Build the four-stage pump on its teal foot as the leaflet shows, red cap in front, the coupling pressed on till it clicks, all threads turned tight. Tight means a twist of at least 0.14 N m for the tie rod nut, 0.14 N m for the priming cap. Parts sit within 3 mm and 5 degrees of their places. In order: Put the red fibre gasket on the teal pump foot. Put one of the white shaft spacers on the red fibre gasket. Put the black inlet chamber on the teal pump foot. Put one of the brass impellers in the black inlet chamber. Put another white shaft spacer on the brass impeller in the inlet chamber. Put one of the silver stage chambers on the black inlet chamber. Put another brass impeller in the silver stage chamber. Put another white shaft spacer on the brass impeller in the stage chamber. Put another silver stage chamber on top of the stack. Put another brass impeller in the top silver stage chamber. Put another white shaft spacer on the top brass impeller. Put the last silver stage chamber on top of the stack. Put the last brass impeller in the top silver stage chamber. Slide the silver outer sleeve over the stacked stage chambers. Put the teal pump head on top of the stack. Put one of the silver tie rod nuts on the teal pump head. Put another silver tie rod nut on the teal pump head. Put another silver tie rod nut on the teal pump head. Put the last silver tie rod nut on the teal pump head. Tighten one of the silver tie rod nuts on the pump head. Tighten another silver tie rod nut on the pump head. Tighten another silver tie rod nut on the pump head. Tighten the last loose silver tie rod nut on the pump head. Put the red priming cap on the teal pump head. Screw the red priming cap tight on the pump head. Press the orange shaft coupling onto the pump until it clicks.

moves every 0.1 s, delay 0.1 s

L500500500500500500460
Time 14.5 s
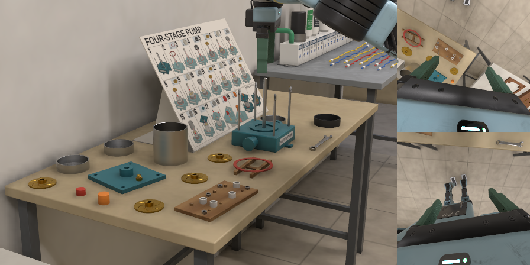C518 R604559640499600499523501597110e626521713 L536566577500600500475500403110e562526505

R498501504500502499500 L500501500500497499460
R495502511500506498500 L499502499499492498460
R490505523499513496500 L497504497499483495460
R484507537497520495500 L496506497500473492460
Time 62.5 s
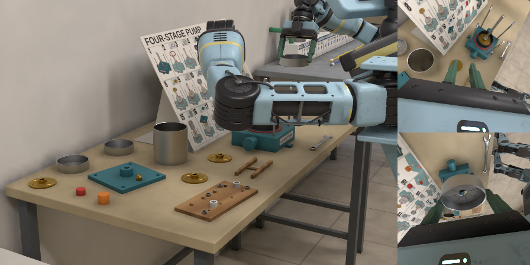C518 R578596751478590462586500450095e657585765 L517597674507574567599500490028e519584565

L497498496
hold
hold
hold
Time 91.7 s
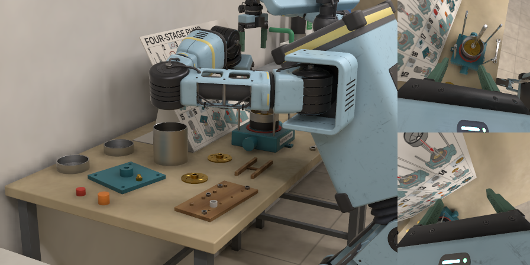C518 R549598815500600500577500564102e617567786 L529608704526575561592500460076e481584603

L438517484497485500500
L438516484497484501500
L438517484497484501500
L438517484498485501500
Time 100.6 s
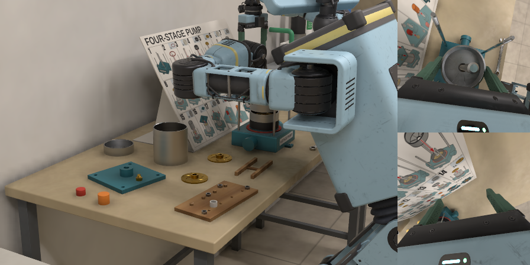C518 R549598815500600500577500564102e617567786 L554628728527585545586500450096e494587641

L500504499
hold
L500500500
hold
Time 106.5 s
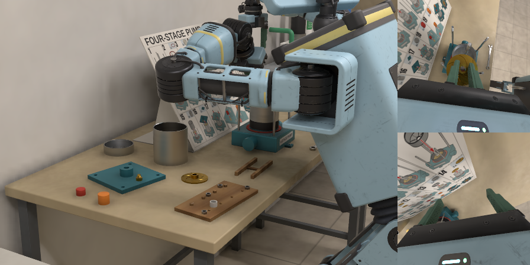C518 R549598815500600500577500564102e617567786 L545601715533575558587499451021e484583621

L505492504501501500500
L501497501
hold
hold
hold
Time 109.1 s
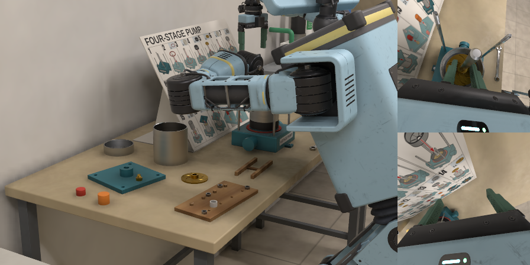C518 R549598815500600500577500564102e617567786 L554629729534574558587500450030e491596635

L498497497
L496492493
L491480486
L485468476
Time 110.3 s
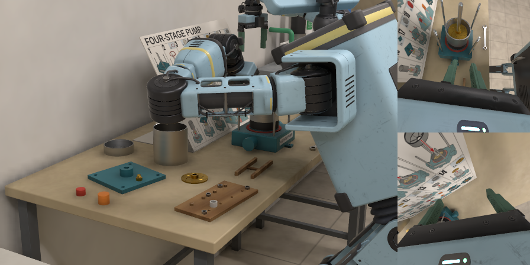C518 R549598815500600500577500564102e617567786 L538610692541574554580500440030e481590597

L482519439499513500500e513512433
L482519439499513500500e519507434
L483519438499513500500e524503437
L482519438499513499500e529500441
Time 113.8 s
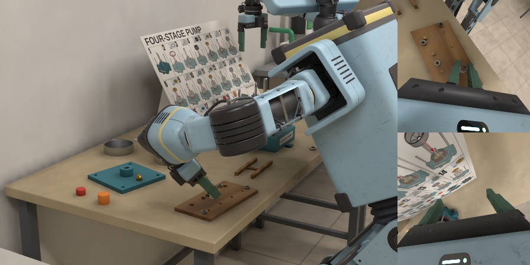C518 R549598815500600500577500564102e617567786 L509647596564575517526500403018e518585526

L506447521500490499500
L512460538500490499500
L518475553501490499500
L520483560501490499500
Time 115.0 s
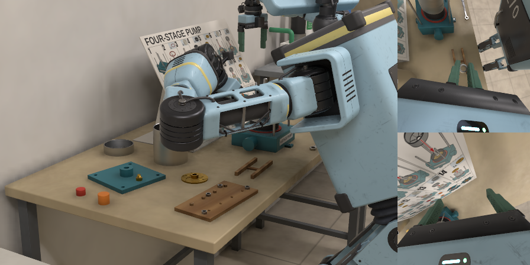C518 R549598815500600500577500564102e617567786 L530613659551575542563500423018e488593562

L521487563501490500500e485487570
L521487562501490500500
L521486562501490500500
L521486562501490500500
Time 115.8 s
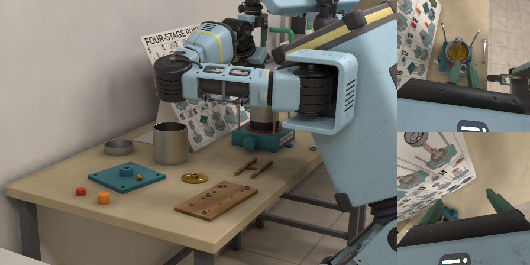C518 R549598815500600500577500564102e617567786 L548601712538574555582500443018e484581620

L508495524501495500500
L503498512
hold
hold
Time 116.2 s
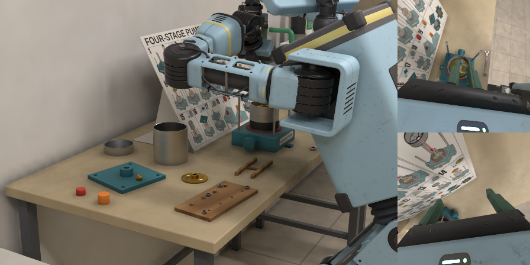C518 R549598815500600500577500564102e617567786 L551599723534574558586500449018e489577631

hold
hold
L503503506
L506506512
L507510513
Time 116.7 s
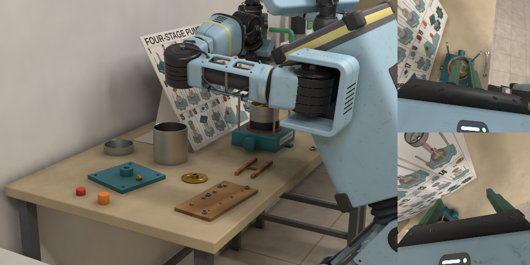C518 R549598814500600500577500564102e617567786 L552599725534574558586500450018e489577632

L506513510
L503515506
L501519501
L500532500
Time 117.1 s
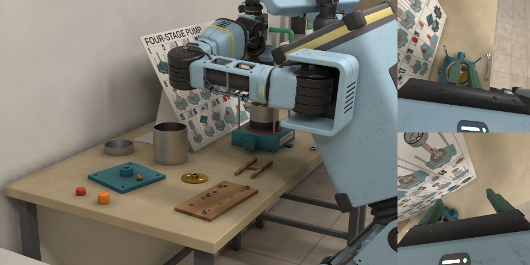C518 R549598815500600500577500564102e617567786 L554604729534574558586500449018e491579636

L500542501
L500539500
L500531500e500514498
L500521500
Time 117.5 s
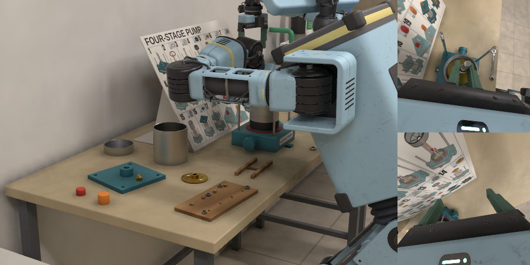C518 R549598815500600500577500564102e617567786 L554620729534574558586500449018e490589635

L500513500
hold
hold
hold
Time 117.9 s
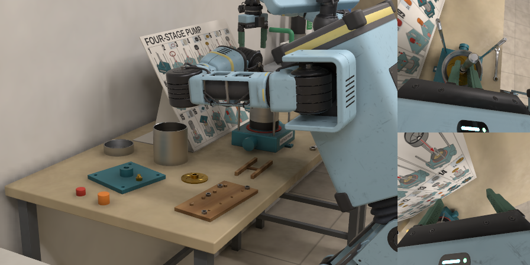C518 R549598815500600500577500564102e617566786 L554626729534574558586500450018e490591635

L500502500499500501510
hold
L500501500
hold
L500498499
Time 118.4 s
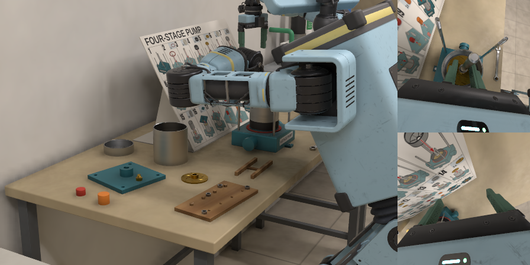C518 R549598815500600500577500564102e617566786 L554626729533575558586500450028e490591635

L498494496
L494488491
L489477483
L485467475
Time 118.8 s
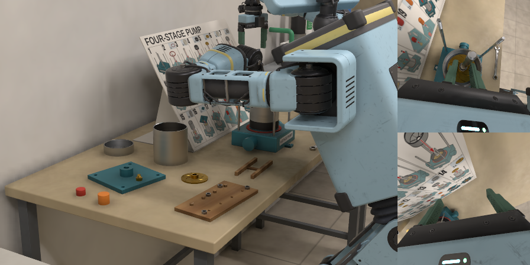C518 R549598815500600500577500564102e617566786 L554624728533575558586500450028e489590633

L481463471
L477465471500499500540
L468478477499497500540
L457493484498495500540
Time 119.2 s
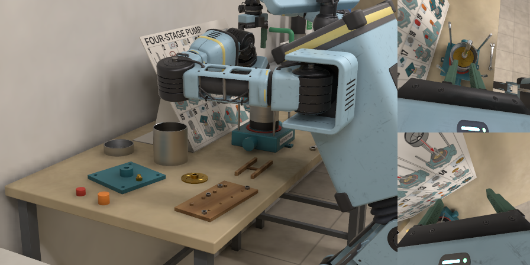C518 R549598815500600500577500564102e617566786 L545608715533574558587501450030e484582620

L447505488498493500540e493502467
L441512490498491501540
L439514491497491502537
L439514491497491501500
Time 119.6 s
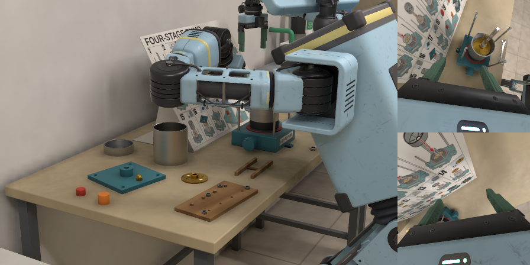C518 R549598815500600500577500564102e617567786 L523609709526576559592500460088e481583606

L440514491497491501500
L440514490497491501500
L440513490497490501500
L440514491498490501500
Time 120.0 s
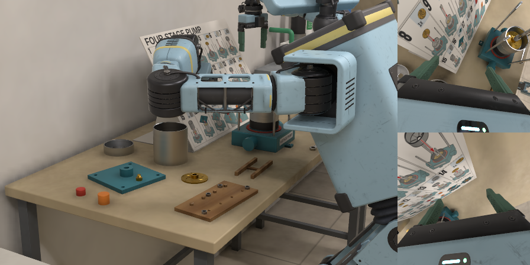C518 R549598815500600500577500564102e617567786 L499614705518579559596500471110e480587597

L440515493497491501500e500501497
L440517495497491501500
L442520500497490501500
L444526504497490501500
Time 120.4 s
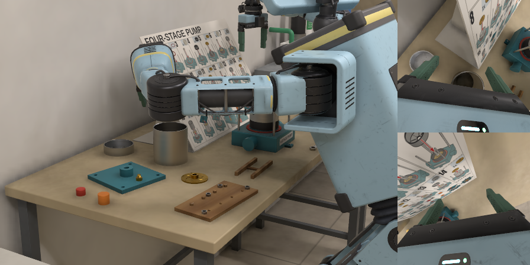C518 R549598815500600500577500564102e617567786 L472621702509581557599499485110e481588595

L447529509497490501500
L450531512498491501500
L458531513498492501500
L468530511498494501500
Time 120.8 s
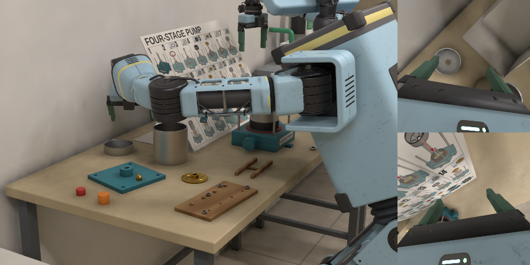C518 R549598815500600500577500564102e617567786 L445634704500584554600499501110e481593606

L482524507499496501500
L493518503
L498509502
hold
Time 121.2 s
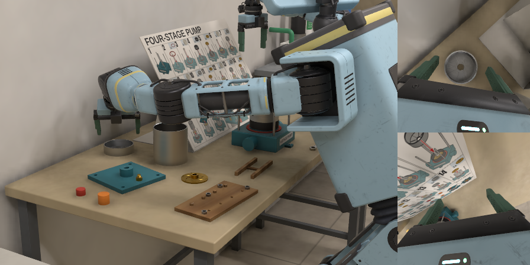C518 R549598815500600500577500564102e617567786 L436645707497585553600500507110e484597616

hold
L501500500
hold
hold
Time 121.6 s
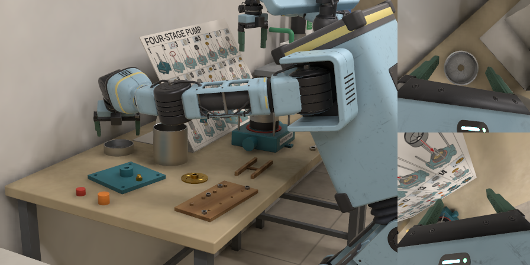C518 R549598815500600500577500564102e617567786 L436645707496585553600500507110e484597616

hold
L500506500
L500513499
L500520499
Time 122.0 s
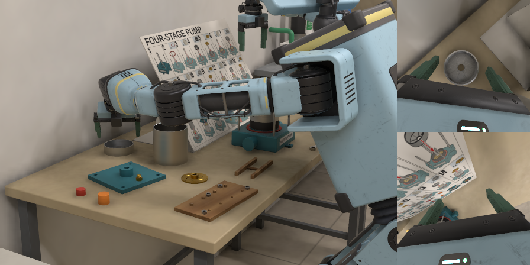C518 R549598815500600500577500564102e617567786 L436647707496585553600500507110e484598616

L500522499
L500519500
L500512500500499500460
L500506501500499500460
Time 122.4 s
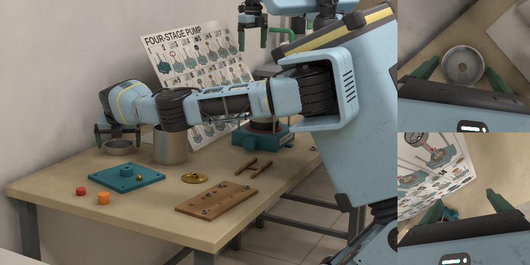C518 R549598815500600500577500564102e617567786 L435656707496585553600500507110e485602617

L500502500500500500460
L501500500500501500460
L500499500500500500490
L500493500500500500490
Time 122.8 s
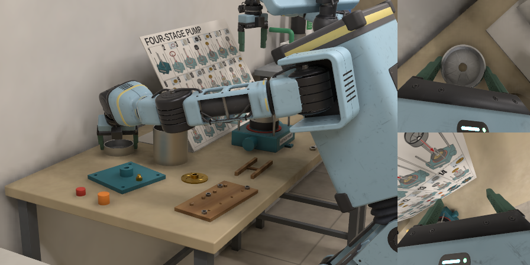C518 R549598815500600500577500564102e617567786 L436656707496585553600500507095e485603617

L500483500500501500490
L500465501501502500500
L500450500501503500500
L500440500500505500500
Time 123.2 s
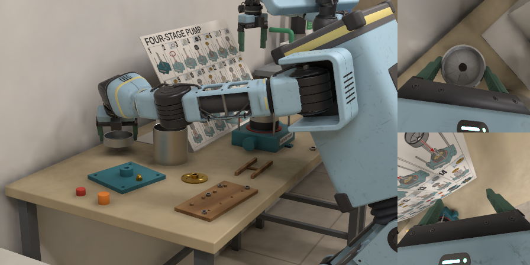C518 R549598815500600500577500564102e617567786 L436646707497585553600500505095e484599616

L502438499500506500500
L507438495500506500500
L514443488500507500500
L524455478500507500500
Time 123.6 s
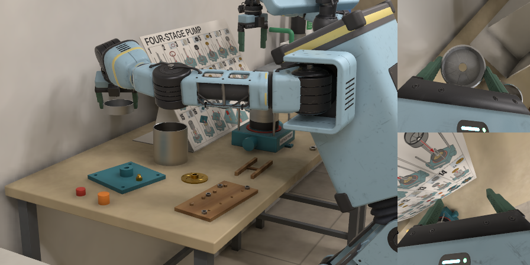C518 R549598815500600500577500564102e617567786 L438620705502585553600500496095e483586616

L532469470500506499500e494489456
L542479471501507499500e496493453
L552484478500508499500
L559489492500507499500
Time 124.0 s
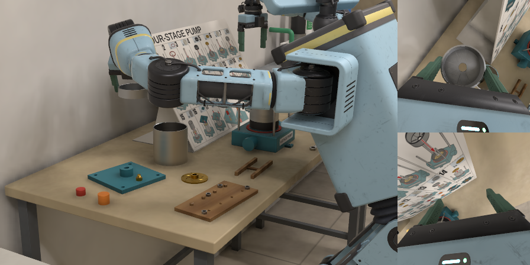C518 R549598814500600500577500564102e617566786 L454607694507585553599500486095e481580599

L561491508500507500500
L561494519500507500500
L560495524500507499500
L559495525500507499500
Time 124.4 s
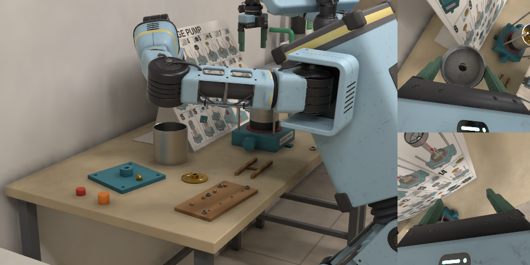C518 R549598815500600500577500564102e617567786 L480603698512585551597501476095e481579595

L558494525500507500500
L559494524501506500500e504490530
L559495524501506499500e506488532
L558495524500507499500
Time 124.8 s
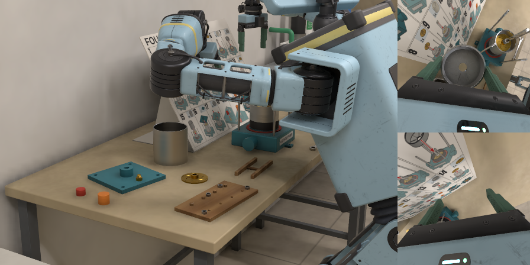C518 R549598815500600500577500564102e617567786 L506601709518585550594500467095e482576607

L558494524500507500500
L558494524501506500500
L558494524501506500500
L555494522500506500500
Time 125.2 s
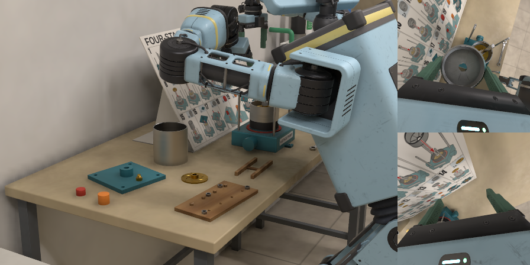C518 R549598815500600500577500564102e617567786 L532599720523585548590500457095e486572623

L550495520500506500500
L538496516501504500500
L525497510501503500500
L512498504
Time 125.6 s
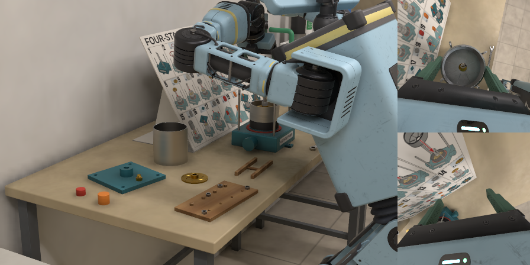C518 R549598815500600500577500564102e617567786 L552598728526585546587500451095e494568639

hold
L500499500
hold
hold
L499504499500500499500
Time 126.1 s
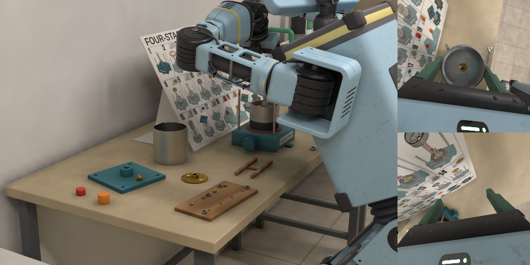C518 R549598815500600500577500564102e617567786 L554598729526585546586500450095e496568642

L499511498
L500522498
L500531499
L500535499e496516498
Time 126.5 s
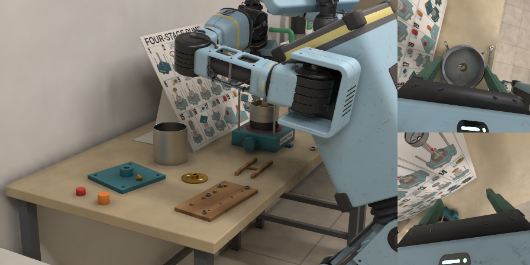C518 R549598815500600500577500564102e617567786 L554603728527585546586500450095e495571641

L500533499e497513498
L500525499e498511499
L500514499
L500507499
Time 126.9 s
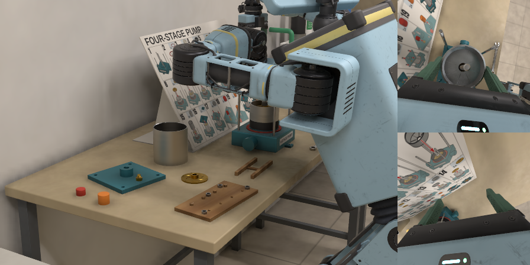C518 R549598815500600500577500564102e617567786 L554618728527585546586500450095e494578641

hold
hold
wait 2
L500501500
L500504500
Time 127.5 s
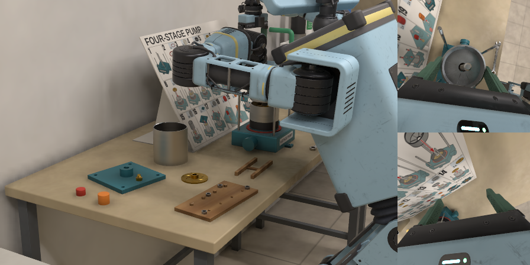C518 R549598815500600500577500564102e617567786 L554619728527585546586500450095e493579640

L500506500
L500506500
L500505500
L500504500
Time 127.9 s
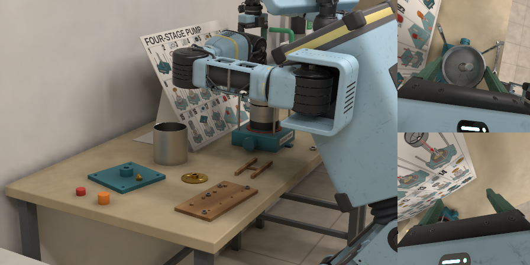C518 R549598815500600500577500564102e617567786 L554622728527585546586500450095e493580641

hold
hold
hold
L500500500500500500510
L500500500500500500508
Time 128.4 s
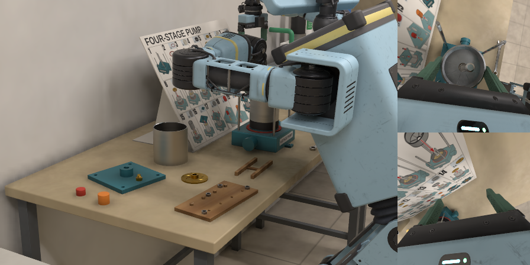C518 R549598815500600500577500564102e617567786 L554623728527585546586500450095e493581641

L500500499
hold
L500496500
L500488500
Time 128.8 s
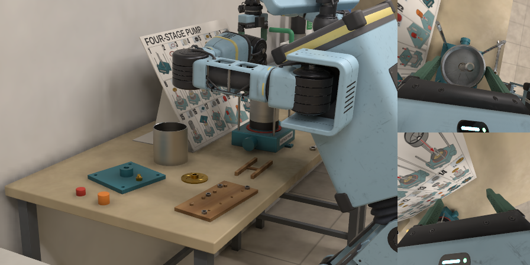C518 R549598815500600500577500564102e617567786 L554623728527585546586500450103e493581641

L500474500500500500460
L500459501500500500460
L499451500500501500490
L498456497501502500460
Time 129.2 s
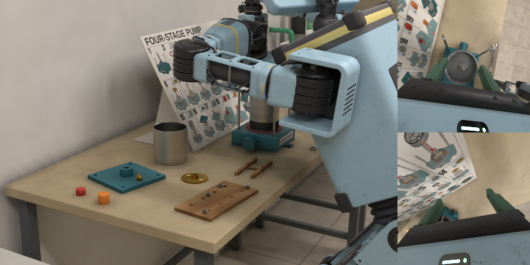C518 R549598815500600500577500564102e617567786 L554609728527585546586500450067e494575641

L492473489502502499500
L483496476502502499500
L474513465502503499500
L469522457502503498500
